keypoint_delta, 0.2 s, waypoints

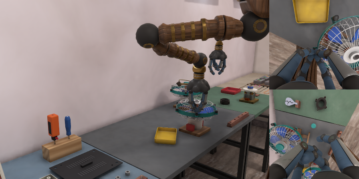R 647 356 2026, -1 100 0, 26 0 -96, 0, tips 0 23 144, 25 0 179, 0 -24 104, -25 0 179. L 359 463 1426, 0 100 -1, -54 1 84, 4, tips 0 11 180, 12 0 180, 0 -12 180, -11 0 179. Base. Camera 653, 0 24 97, 100 0 0

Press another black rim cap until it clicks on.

R501500499500499500500499500t500509487i500500500m500499507r500500500 L522478507503501496495501502t500498499i496500498m500503498r505500498 B500500500
